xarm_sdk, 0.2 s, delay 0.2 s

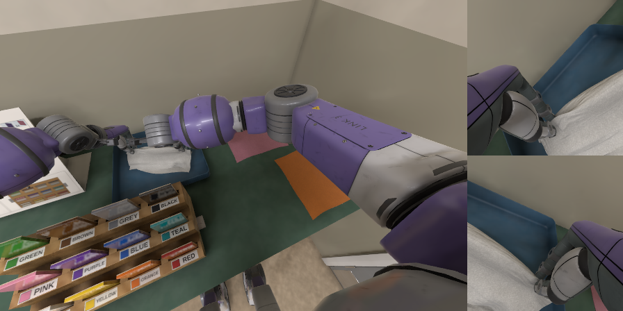R 543 72 79, 2 0 -100, 98 -21 2, 0, tips 15 36 123, 20 49 125, 4 47 125, -12 47 122. L 580 255 81, 1 0 -100, -98 20 -1, 0, tips 14 -37 126, 21 -53 126, 4 -51 126, -12 -47 122. Base. Head -15 55. Camera 141 -19 540, 56 -15 -82, -26 -97 0
right.set_servo_cartesian([542.9, 71.9, 78.9, 179.1, 0.0, 77.9])
right.set_gripper_position(0)
right.move_thumb(15.0, 35.8, 123.4)
right.move_index(20.3, 48.9, 125.1)
right.move_middle(4.2, 46.6, 124.7)
right.move_ring(-12.4, 47.2, 121.7)
left.set_servo_cartesian([580.5, 254.7, 80.6, -179.2, 0.2, -101.7])
left.set_gripper_position(0)
left.move_thumb(14.5, -37.4, 125.5)
left.move_index(21.3, -53.0, 126.3)
left.move_middle(4.0, -51.4, 126.1)
left.move_ring(-12.5, -47.3, 121.8)
base.move(0.0, 0.0, 0.0)
head.move(-15.0, 54.9)

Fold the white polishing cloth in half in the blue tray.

right.set_servo_cartesian([553.4, 75.6, 117.1, 179.0, 0.0, 85.8])
right.move_thumb(16.5, 47.8, 119.4)
right.move_index(19.6, 40.1, 120.9)
right.move_middle(4.4, 44.0, 123.4)
right.move_ring(-12.4, 47.7, 121.7)
left.set_servo_cartesian([566.1, 262.9, 118.0, -179.6, -0.2, -94.2])
left.move_thumb(16.4, -57.3, 118.6)
left.move_index(20.2, -41.8, 122.1)
left.move_middle(4.8, -44.5, 123.1)
left.move_ring(-12.8, -47.4, 121.9)
head.move(-14.9, 54.9)
